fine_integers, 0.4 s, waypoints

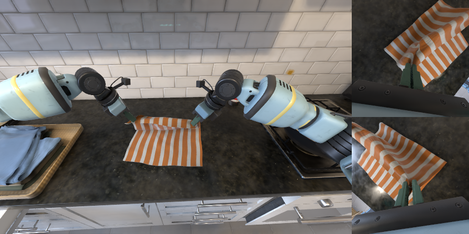R 526 -80 1040, 20 36 -91, 74 -67 -10, 10. L 545 184 1041, 19 -36 -91, -83 -56 5, 3. Base. Head 0 42. Camera 144 0 1410, 74 0 -67, 0 -100 0
52588,-8034,103965,-26096,-11263,-4791,1032,54520,18450,104084,25369,-13304,5012,255,0,0,0,8,7316

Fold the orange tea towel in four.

48561,-7772,101411,-26369,-11109,-3176,513,50709,18651,101482,25606,-13070,3400,0,0,0,0,7,7314
